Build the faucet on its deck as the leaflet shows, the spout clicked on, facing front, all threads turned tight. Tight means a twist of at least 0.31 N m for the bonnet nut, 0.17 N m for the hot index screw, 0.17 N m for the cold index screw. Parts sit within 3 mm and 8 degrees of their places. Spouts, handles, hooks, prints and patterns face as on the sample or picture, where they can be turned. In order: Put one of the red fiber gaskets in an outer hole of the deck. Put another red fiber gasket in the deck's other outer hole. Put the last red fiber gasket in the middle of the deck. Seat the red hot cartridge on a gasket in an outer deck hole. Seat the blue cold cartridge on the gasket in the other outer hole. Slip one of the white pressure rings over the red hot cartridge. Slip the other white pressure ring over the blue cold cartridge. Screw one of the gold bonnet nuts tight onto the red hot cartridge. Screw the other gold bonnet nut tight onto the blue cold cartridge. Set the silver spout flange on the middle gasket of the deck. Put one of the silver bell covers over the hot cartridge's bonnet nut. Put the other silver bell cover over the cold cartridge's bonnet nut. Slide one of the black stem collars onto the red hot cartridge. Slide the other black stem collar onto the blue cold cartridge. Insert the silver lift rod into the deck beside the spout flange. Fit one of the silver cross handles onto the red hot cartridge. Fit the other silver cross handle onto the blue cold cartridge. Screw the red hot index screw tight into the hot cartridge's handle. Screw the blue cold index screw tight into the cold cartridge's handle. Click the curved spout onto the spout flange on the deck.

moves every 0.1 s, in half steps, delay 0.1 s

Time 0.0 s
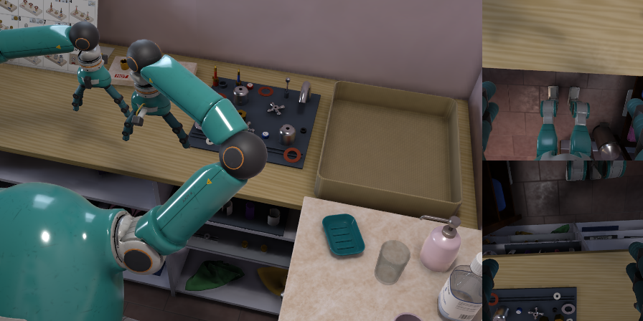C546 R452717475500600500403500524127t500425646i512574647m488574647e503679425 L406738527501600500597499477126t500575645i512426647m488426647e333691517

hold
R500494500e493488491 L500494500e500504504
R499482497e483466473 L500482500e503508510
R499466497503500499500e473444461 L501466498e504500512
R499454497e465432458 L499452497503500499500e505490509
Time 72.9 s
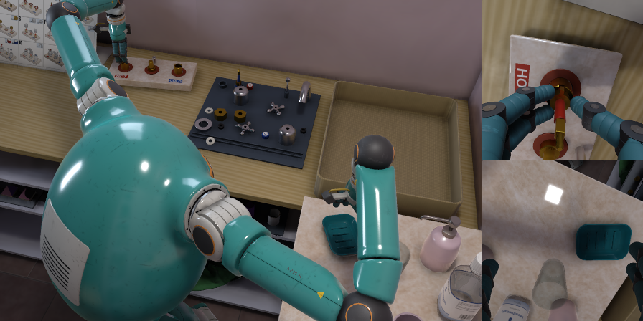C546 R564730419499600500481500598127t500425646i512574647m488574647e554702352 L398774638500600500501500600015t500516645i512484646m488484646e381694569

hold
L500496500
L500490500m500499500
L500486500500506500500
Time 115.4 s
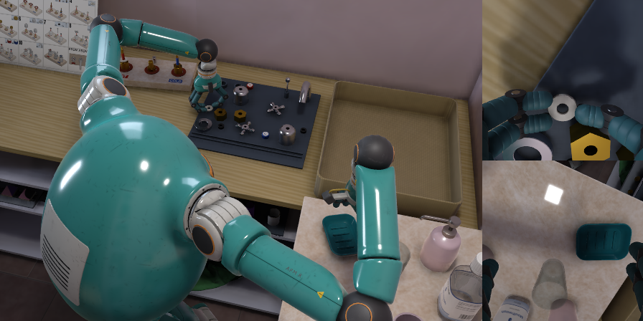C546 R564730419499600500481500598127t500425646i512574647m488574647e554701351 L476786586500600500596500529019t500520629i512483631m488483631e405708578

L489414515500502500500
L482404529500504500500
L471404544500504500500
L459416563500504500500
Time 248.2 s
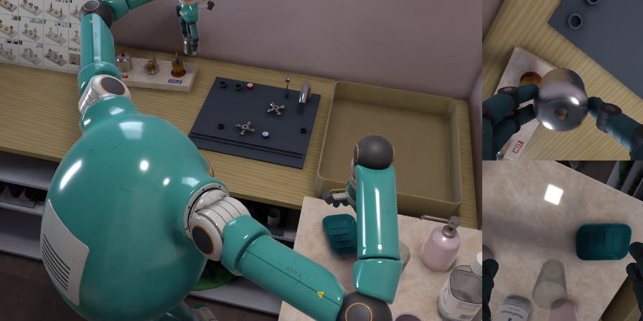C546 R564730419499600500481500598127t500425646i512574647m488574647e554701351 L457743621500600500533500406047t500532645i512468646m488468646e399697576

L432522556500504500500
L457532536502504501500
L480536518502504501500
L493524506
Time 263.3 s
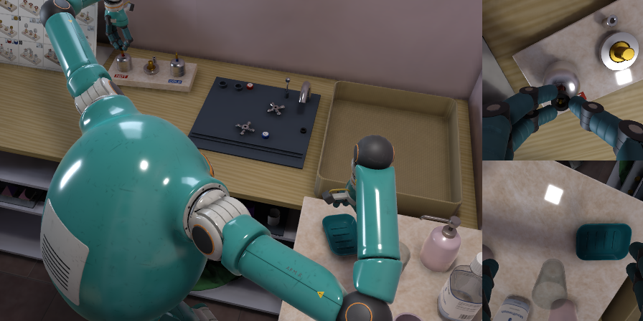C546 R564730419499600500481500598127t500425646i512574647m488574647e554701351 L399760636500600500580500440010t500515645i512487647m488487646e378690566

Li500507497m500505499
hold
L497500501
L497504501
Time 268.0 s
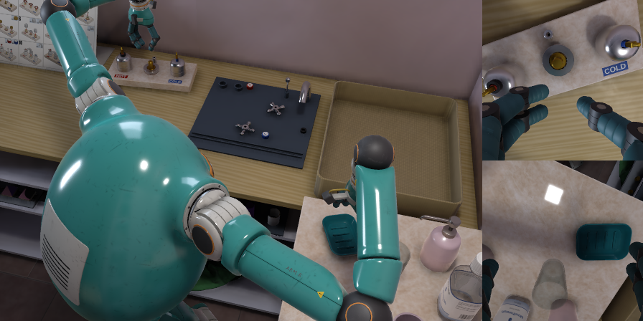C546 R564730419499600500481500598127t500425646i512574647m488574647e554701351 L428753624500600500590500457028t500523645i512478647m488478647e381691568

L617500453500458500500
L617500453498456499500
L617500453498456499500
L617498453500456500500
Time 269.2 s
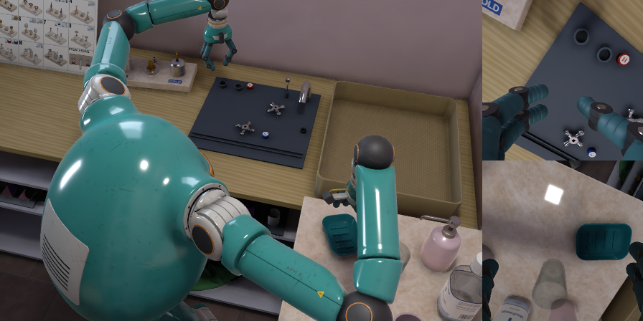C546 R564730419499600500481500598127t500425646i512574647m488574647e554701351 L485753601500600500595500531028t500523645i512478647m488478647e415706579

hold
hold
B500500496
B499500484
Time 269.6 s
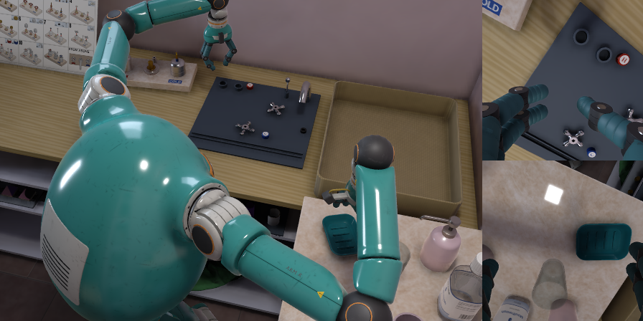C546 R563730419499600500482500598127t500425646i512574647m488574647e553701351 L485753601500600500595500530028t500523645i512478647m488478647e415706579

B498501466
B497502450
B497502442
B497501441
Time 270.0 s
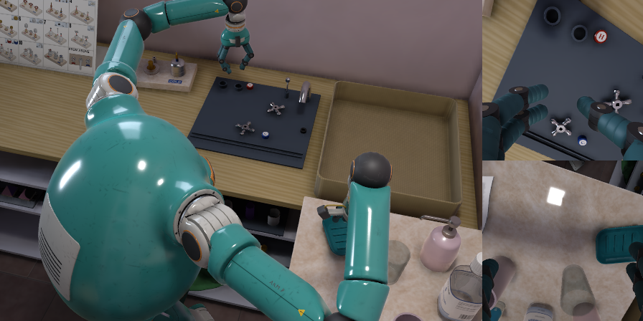C546 R559730406499600500493500600127t500425646i512574647m488574647e544701342 L502753596500600500598500520029t500523645i512478647m488478647e427706581

B498501447
B498501459
B499501477
hold
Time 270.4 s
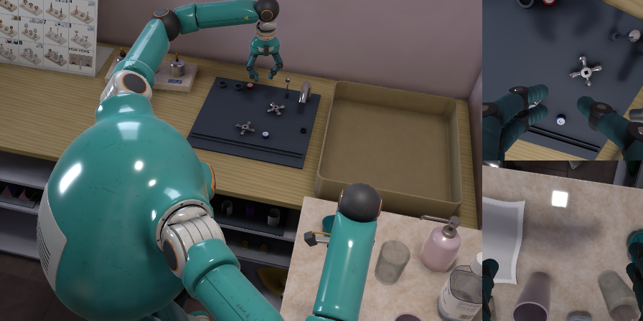C546 R551730389499600501507499600127t500425646i512574647m488574647e524701326 L523753585500600500600500505029t500523645i512478647m488478647e450706582

hold
hold
hold
hold
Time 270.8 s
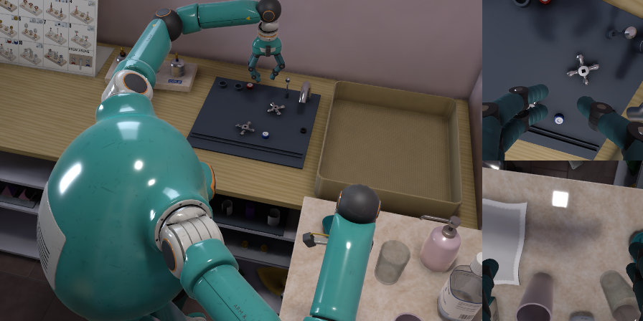C546 R551730389499600500507500600127t500425646i512574647m488574647e525701326 L522753585500600500600500505029t500523645i512478647m488478647e449706582

hold
L519500486500494500500
L538500470500488500500
L559502455500484500500
L575506444500482500500
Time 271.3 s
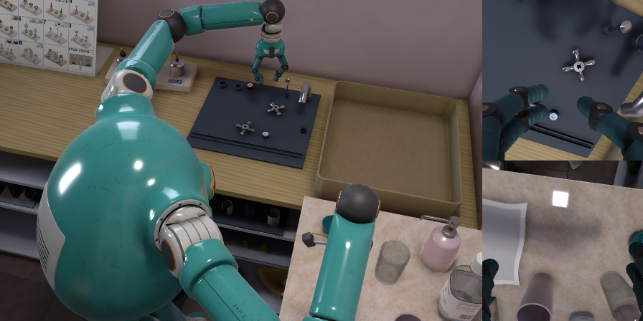C546 R551730389499600500507500600127t500425646i512574647m488574647e524701326 L528753581500600500599500511029t500523645i512478647m488478647e457708580

L582518436500480500500
L585534435500478500500
L576556440500478500500
L564574449501480498500
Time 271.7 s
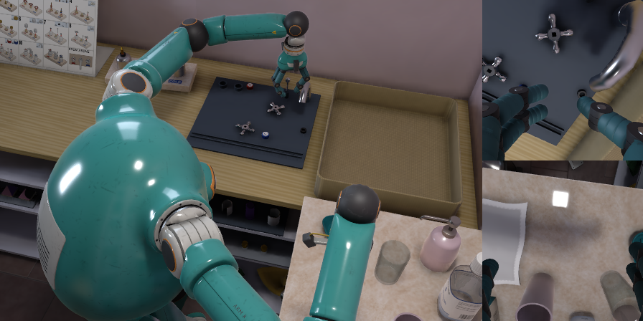C546 R551730389499600500507500600127t500425646i512574647m488574647e524701326 L546759568500600500596501526029t500523645i512478647m488478647e475713571

L544586466501480498500
L525586480500480500500
L512570492500482500500
L503550497501486498500
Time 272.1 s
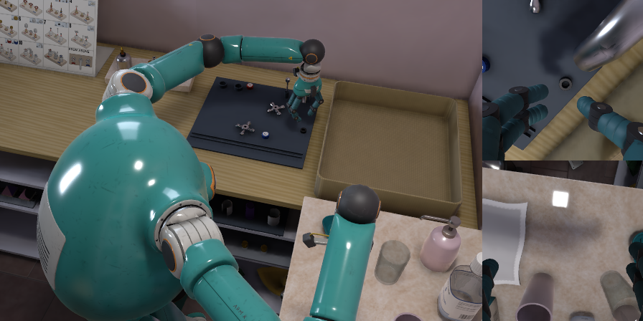C546 R551730389499600500507500600127t500425646i512574647m488574647e524701326 L554775561499600500592501539029t500523645i512478647m488478647e480719567

L500526500
L500510500500498500500
L500500500
hold
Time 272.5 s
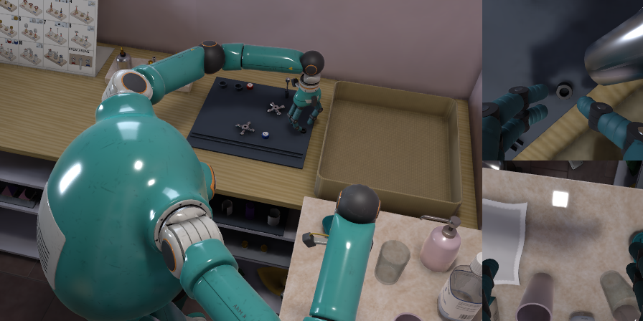C546 R551730389499600500507500600127t500425646i512574647m488574647e524701326 L554782561500600500589500545029t500523645i512478647m488478647e481723566

hold
hold
L501510503
L505520504
L504524502
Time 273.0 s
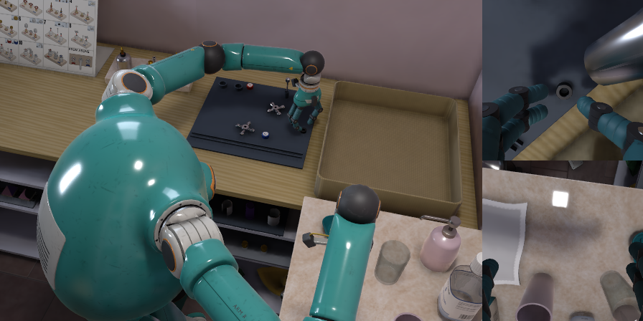C546 R551730389499600500507500600127t500425646i512574647m488574647e524701326 L554783561500600500589500545029t500523645i512478647m488478647e481724565

L502518501501500498500
L500510500
hold
hold
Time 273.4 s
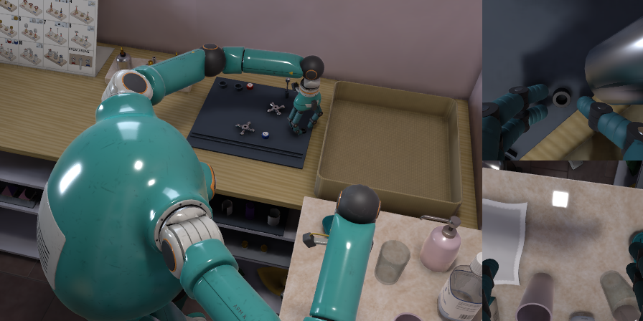C546 R551730389499600500507500600127t500425646i512574647m488574647e524701326 L555786562500600500589500545029t500523645i512478647m488478647e481725565

L500502500
L502504501
L502506501
L500508500
L500508500
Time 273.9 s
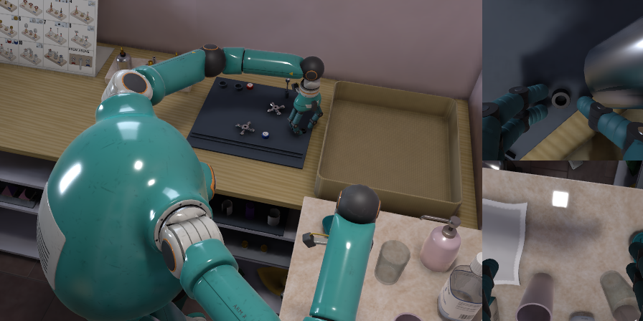C546 R551730389499600500507500600127t500425646i512574647m488574647e524701326 L555787562500600500589500545029t500523645i512478647m488478647e481725565

L500508500
L500500500
hold
hold
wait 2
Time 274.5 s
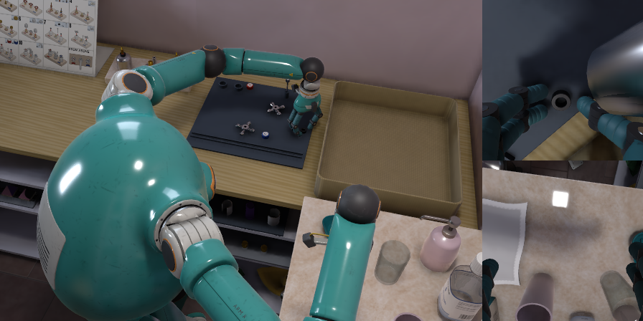C546 R551730389499600500507500600127t500425646i512574647m488574647e524701326 L555788562500600500589500545028t500523645i512478646m488478647e481726565

hold
Lt500497500i500503500m500503500
Lt500495500i500505500m500505500
Lt500495500
Lt500495500i500505500m500505500
Lt500495500i500505500m500505500
Lt500495500i500505500m500505500
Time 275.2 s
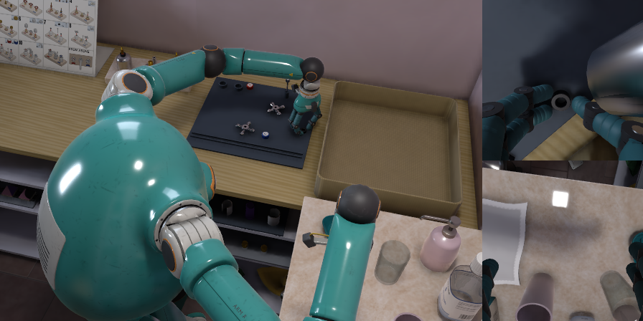C546 R551730389499600500507500600127t500425646i512574647m488574647e524701326 L555788562500600500589500545016t500517645i512484647m488484647e481726565

Lt500495500i500505500m500505500
Lt500500499i500501500m500505500
Lt500497499i500502499m500502499
Lt500494497i500505498m500503498
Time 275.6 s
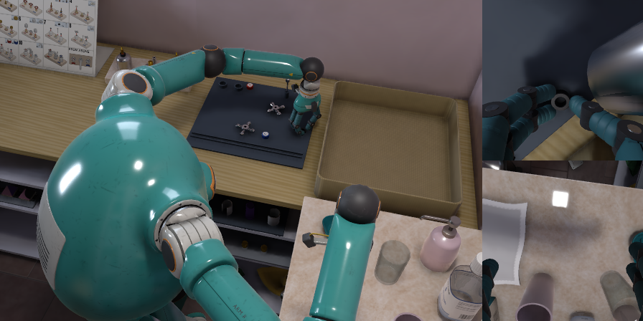C546 R551730389499600500507500600127t500425646i512574647m488574647e524701326 L555788562500600500589500545013t500516646i512485647m488487647e481726565

Lt500491497i500506498m500504498
Lt500493497i500504498m500503498
Lt500494498i500505498m500504499
hold
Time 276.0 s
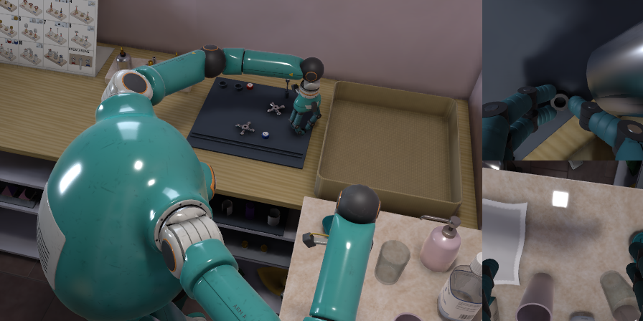C546 R551730389499600500507500600127t500425646i512574647m488574647e524701326 L555788562500600500589500545011t500514645i512485647m488486646e481726565

Li500506498
L500498500t500494498
L499478502
L497452501
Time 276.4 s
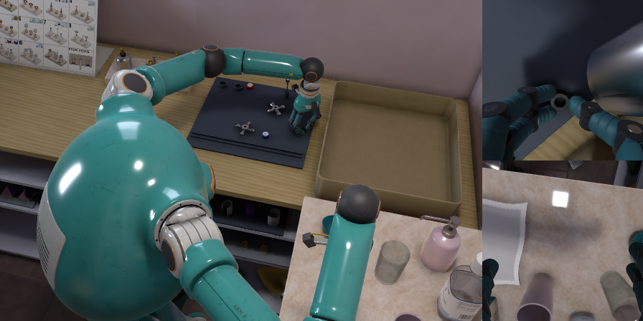C546 R551730389499600500507500600127t500425646i512574647m488574647e524701326 L555787562500600500589500545011t500514645i512485646m488487647e481726565

L491424505500506500500t500493497m500505498
L482406512500512500500
L464398524500516500500i500507498
L447402534499518502500
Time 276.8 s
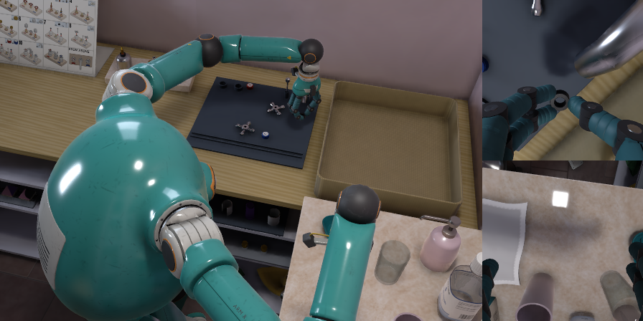C546 R551730389499600500507500600127t500425646i512574647m488574647e524701326 L551767564501600500593499538010t500514645i512485646m488487646e477716570

L427418546499520502500t500492497m500505498
L415436554500520500500
L406454561500522500500
L401464563499524502500
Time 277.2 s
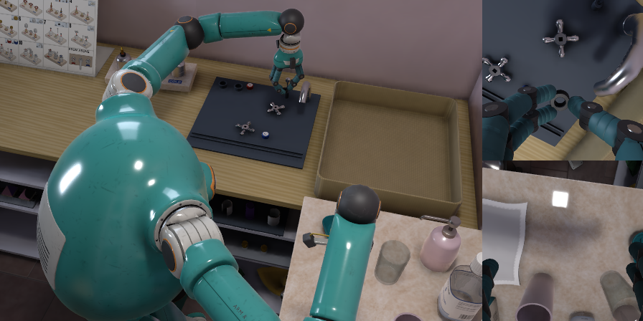C546 R551730389499600501507500600127t500425646i512574647m488574647e524701326 L536753574501600501597499525010t500514645i512486647m488487646e465709577

L398476564499524502500
L397486566497524501500
L397494566497524501500
L397498566500522500500
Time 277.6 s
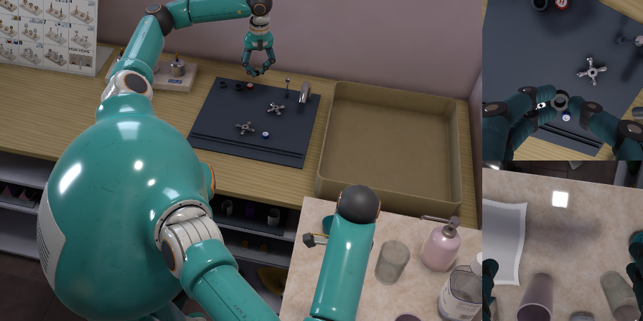C546 R551730389499600501507499600127t500425646i512574647m488574647e524701326 L511748590500600500600500505010t500514645i512486647m488487646e438702583

L395500565500522500500
L395500565499522502500
L397500566499520502500
L397502568500518500500
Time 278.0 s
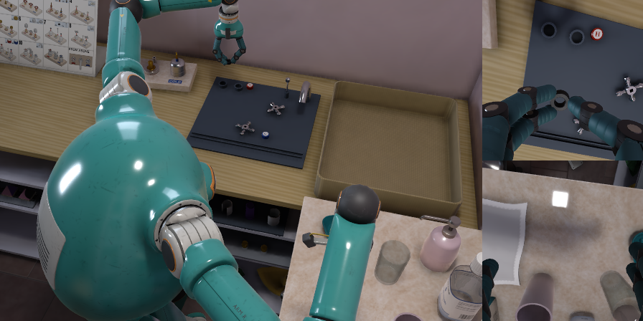C546 R551730389499600501507499600127t500425646i512574647m488574647e524701326 L488748604500600499599500489010t500514645i512486647m488487646e418692581

L395502567500518500500
L395500565500516500500
L397500566
L397502566
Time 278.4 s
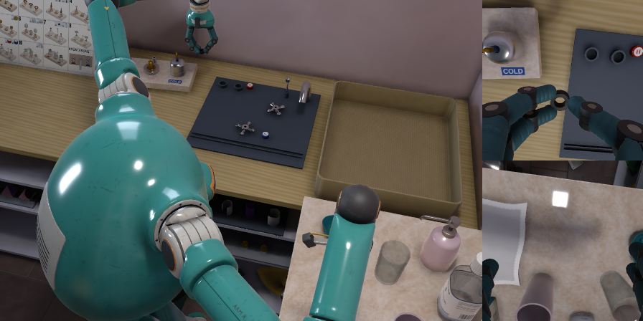C546 R551730389499600501507499600127t500425646i512574647m488574647e524701326 L465748618500600500598500479010t500514645i512486647m488487646e406680574

L404512560
L418522553
L444532536
L472538516
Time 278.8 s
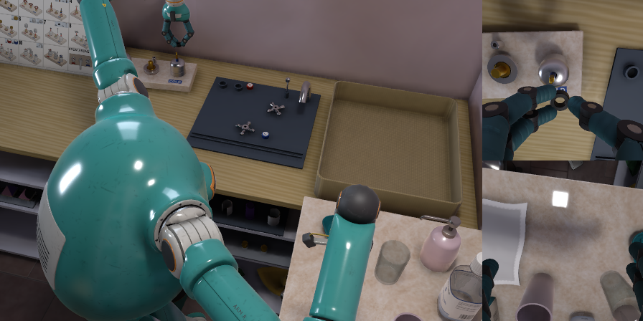C546 R551730389499600501507500600127t500425646i512574647m488574647e524701326 L448752629500600500598500479010t500514645i512486647m488487646e404677572

L491528505
hold
hold
Li500508497
hold
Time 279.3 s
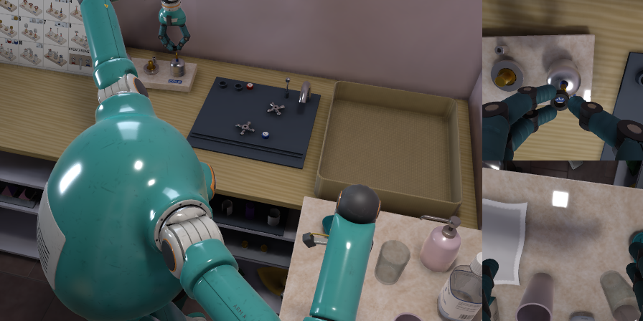C546 R551730389499600500507500600127t500425646i512574647m488574647e524701326 L447756630500600500598500479010t500514645i512486647m488487646e404678573

L503508499
L506518496
L505522498
L503520499
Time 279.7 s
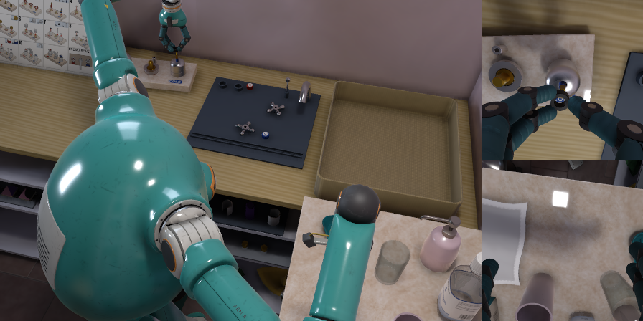C546 R551730389499600500507500600127t500425646i512574647m488574647e524701326 L447758630500600500598500479010t500514645i512486646m488487646e404679573

L502512501
hold
L500500500
hold
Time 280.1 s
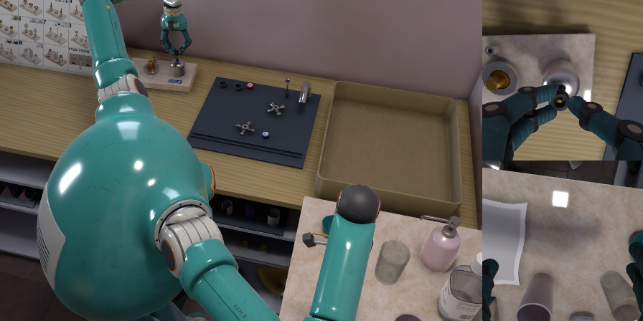C546 R551730389499600500507500600127t500425646i512574647m488574647e524701326 L448760630500600500598500479010t500514645i512486646m488487646e405679574

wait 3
L499504502
L499508502
L500510500
L500510500
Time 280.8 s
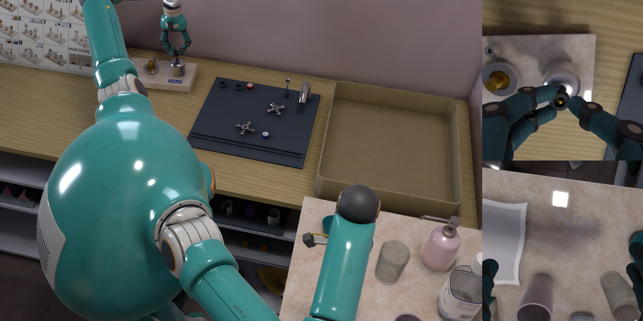C546 R551730389499600500507500600127t500425646i512574647m488574647e524701326 L447761630500600500598500479010t500514645i512486646m488487646e405680574

L500510500
L500510500
L500512500
L500512500
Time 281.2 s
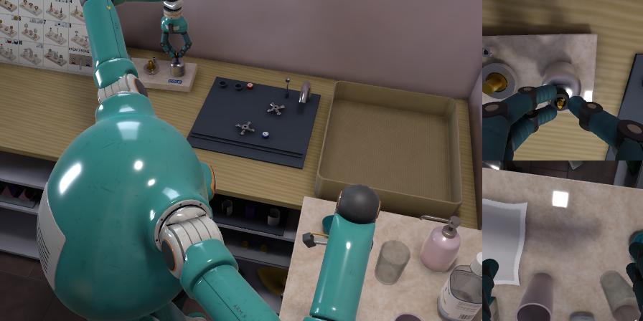C546 R551730389499600500507500600127t500425646i512574647m488574647e524701326 L448763630500600500598500479010t500514645i512486646m488487646e405681574

L500512500
L500510500
L501510498
L501510498
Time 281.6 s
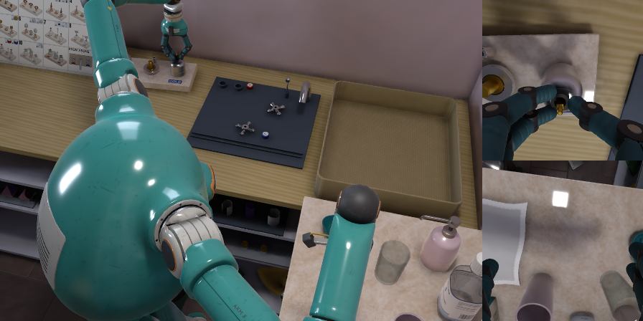C546 R551730389499600500507500600127t500425646i512574647m488574647e524701326 L448766630500600500598500479010t500514645i512486646m488487646e405682575

L500510500
L500510500
L500500500
hold
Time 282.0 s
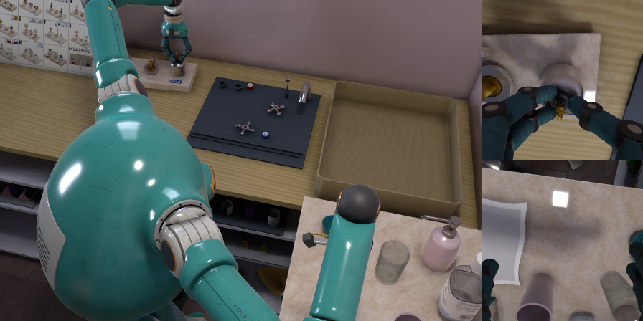C546 R551730389499600501507500600127t500425646i512574647m488574647e524701326 L448767630500600500598500479010t500514645i512486646m488487646e405682575

hold
hold
hold
hold
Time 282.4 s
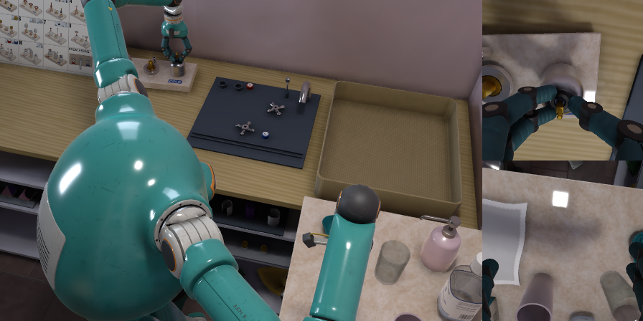C546 R551730389499600500507500600127t500425646i512574647m488574647e524701326 L448767630500600500598500479010t500514645i512486646m488487646e405682575

Lt500493497
Lt500497499i500503499m500502499
Lt500501500i500499500m500499500
Lt500501500i500498500m500498500
Lt500503500i500497500m500497500
Lt500504500i500496500m500496500
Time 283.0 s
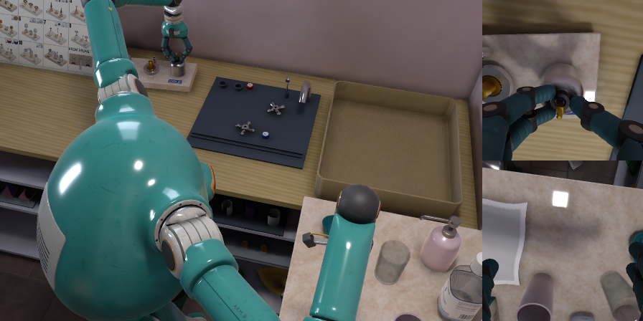C546 R551730389499600500507500600127t500425646i512574647m488574647e524701326 L448767630500600500598500479014t500516645i512484646m488485646e406682575

hold
hold
Li500498500
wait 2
L499476502
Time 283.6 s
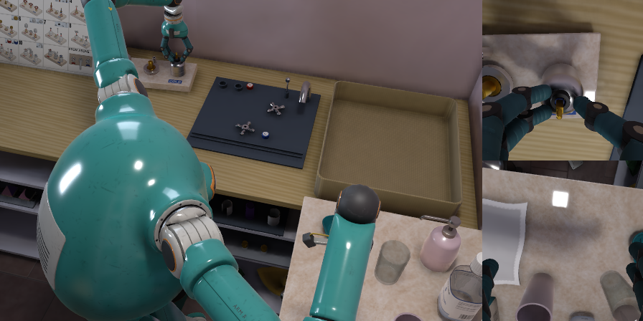C546 R551730389499600500507500600127t500425646i512574647m488574647e524701326 L448767630500600500598500479021t500519645i512481646m488482646e406682575

L504450500
L526434494t500501500i500501500m500499500
L554436483t500503500i500498500m500497500
L587456477
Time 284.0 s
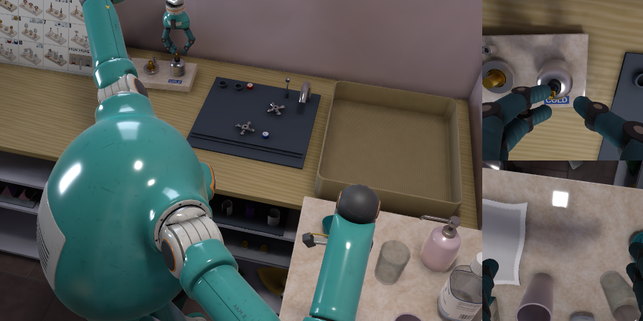C546 R551730389499600500507500600127t500425646i512574647m488574647e524701326 L453755628500600500598500479022t500520645i512481646m488481646e405680574

L611480472502500501500
L621496469503500499500
L621498468t500501500m500499500
L621498468
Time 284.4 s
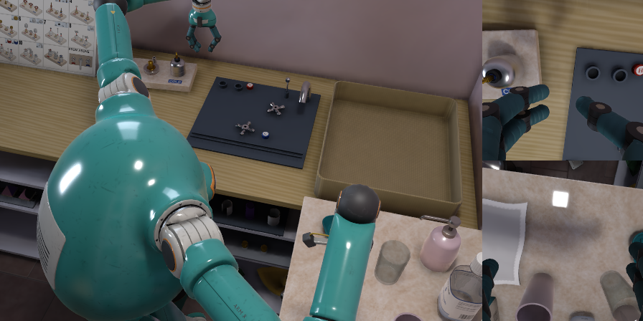C546 R551730389499600500507500600127t500425646i512574647m488574647e524701326 L478752622500600501598500479026t500522645i512479646m488479646e416693581

L621498468503498499500
L621500468
L621500468503500499500
L621500468503500499500
